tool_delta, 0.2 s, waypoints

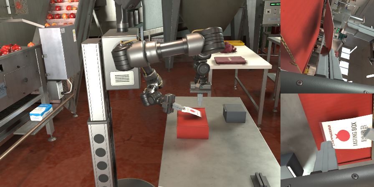R 305 547 1324, 1 100 5, -99 0 15, 0. L 213 585 1346, 71 8 -70, 10 -99 -1, 0. Base. Camera 705, -1 34 94, 100 4 0

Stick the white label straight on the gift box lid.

R497501545500500500500 L503476501501500501499 B500500500
